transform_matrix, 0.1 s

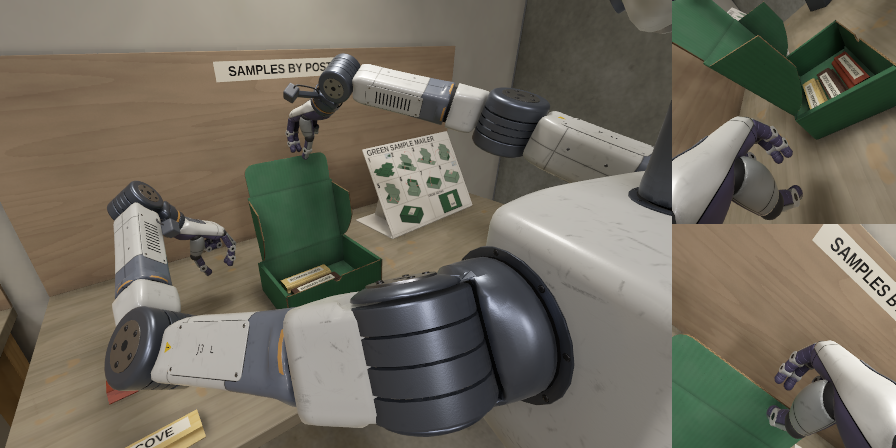R 717 184 324, 23 10 -97, 91 33 25, 27, tips 15 26 125, 23 69 125, 6 68 125, -10 40 66, -22 39 59. L 617 422 103, 5 -7 -100, -46 88 -9, 35, tips 15 -22 124, 23 -72 125, 6 -72 126, -10 -40 66, -21 -39 59. Base. Camera -99 332 508, 87 -25 -43, -29 -96 -5
right matrix: -0.348 0.909 0.231 0.717 0.937 0.334 0.097 0.184 0.011 0.250 -0.968 0.324; gripper: 0.027; thumb: 0.015 0.026 0.125; index: 0.023 0.069 0.125; middle: 0.006 0.068 0.125; ring: -0.010 0.040 0.066; little: -0.022 0.039 0.059
left matrix: -0.886 -0.461 0.047 0.617 -0.463 0.883 -0.072 0.422 -0.008 -0.085 -0.996 0.103; gripper: 0.035; thumb: 0.015 -0.022 0.124; index: 0.023 -0.072 0.125; middle: 0.006 -0.072 0.126; ring: -0.010 -0.040 0.066; little: -0.021 -0.039 0.059
base: 0.000 0.000 0.000

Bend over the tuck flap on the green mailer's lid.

right matrix: -0.340 0.920 0.196 0.711 0.941 0.332 0.072 0.182 0.001 0.209 -0.978 0.298; gripper: 0.018; thumb: 0.015 0.032 0.125; index: 0.023 0.064 0.125; middle: 0.006 0.063 0.125; little: -0.021 0.039 0.059
left matrix: -0.886 -0.461 0.046 0.617 -0.463 0.883 -0.072 0.421 -0.007 -0.085 -0.996 0.103; gripper: 0.036; middle: 0.006 -0.072 0.125; ring: -0.010 -0.040 0.065; little: -0.021 -0.039 0.060
base: 0.000 0.000 -0.001
